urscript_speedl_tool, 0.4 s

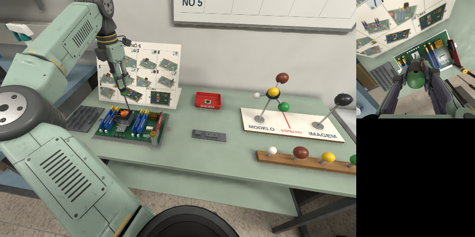R -229 330 528, -1 100 0, 80 1 -60, 31. Base. Head 9 46. Camera 529, 0 72 70, 100 0 0

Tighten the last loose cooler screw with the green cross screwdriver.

speedl(in_tool([-0.002, -0.010, 0.000, 0.01, 0.00, 2.07]), a=5)
rq_move(209)
set_base([0.000, 0.000, 0.000])
set_head([0.00, 0.00])
